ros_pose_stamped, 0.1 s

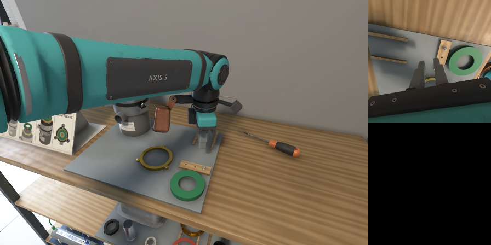R 706 -287 92, 1 1 -100, -94 -35 -1, 19. Base. Camera 257 -358 461, 80 23 -55, 28 -96 0
pose: {position: {x: 0.7065, y: -0.2871, z: 0.0915}, orientation: {x: -0.822, y: 0.570, z: -0.001, w: 0.005}}
gripper: {position: 0.0189}
base: {forward: 0.0000, left: 0.0000, turn_left: 0.000}

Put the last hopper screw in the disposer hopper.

pose: {position: {x: 0.6670, y: -0.3085, z: 0.0763}, orientation: {x: -0.903, y: 0.430, z: -0.001, w: 0.000}}
